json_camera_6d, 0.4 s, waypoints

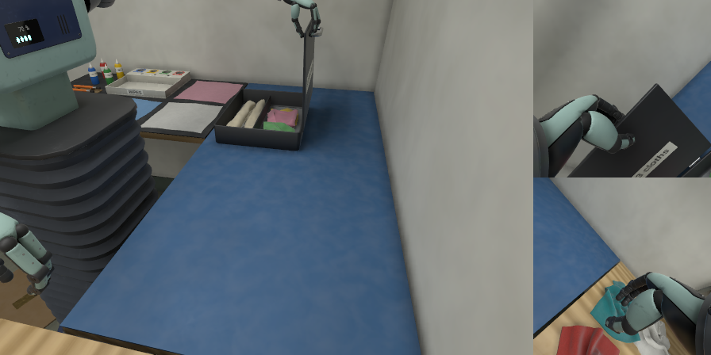R -267 108 339, 0 81 58, 99 9 -13, 29, tips 12 19 105, 18 60 105, 3 60 105. L 114 -414 893, 17 82 55, -97 3 26, 12, tips 13 -27 104, 18 -52 106, 4 -52 106. Base. Camera 527, 0 -81 -58
{"right": {"position": [-0.267, 0.108, 0.339], "rotation": [0.164, -0.575, 0.801, 0.986, 0.094, -0.135], "gripper": 0.029, "thumb": [0.012, 0.019, 0.105], "index": [0.018, 0.060, 0.105], "middle": [0.003, 0.060, 0.105]}, "left": {"position": [0.114, -0.414, 0.893], "rotation": [-0.196, 0.574, -0.795, -0.966, 0.028, 0.257], "gripper": 0.012, "thumb": [0.013, -0.027, 0.104], "index": [0.018, -0.052, 0.106], "middle": [0.004, -0.052, 0.106]}, "base": [0.000, 0.000, 0.000]}

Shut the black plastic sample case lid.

{"right": {"position": [-0.267, 0.108, 0.339], "rotation": [0.164, -0.576, 0.801, 0.986, 0.094, -0.135], "gripper": 0.029, "thumb": [0.013, 0.018, 0.105], "index": [0.018, 0.060, 0.105], "middle": [0.003, 0.061, 0.105]}, "left": {"position": [0.084, -0.416, 0.900], "rotation": [-0.195, 0.567, -0.800, -0.959, 0.059, 0.276], "gripper": 0.013, "thumb": [0.013, -0.027, 0.105], "index": [0.018, -0.053, 0.106], "middle": [0.004, -0.053, 0.106]}, "base": [0.000, 0.000, 0.000]}
